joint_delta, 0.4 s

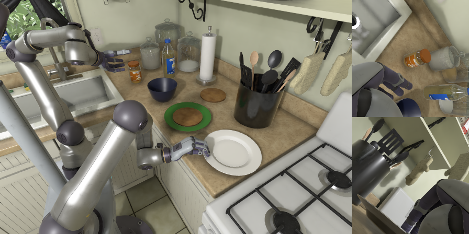R joints -37 54 124 46 -99 -25, 550 -67 29, 83 -21 -51, 51 -6 86, 0, tips 17 44 137, 23 60 138, 5 58 138, -12 56 134. L joints -35 -22 115 105 -86 17, 328 367 314, 96 25 -15, 29 -71 64, 106, tips 17 12 136, 28 -115 137, 6 -116 138, -18 -116 134. Camera 256 -548 656, 26 74 -62, 94 -35 -2

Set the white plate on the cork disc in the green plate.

R481450502497505450500t503526488i499486494m500493496r500496498
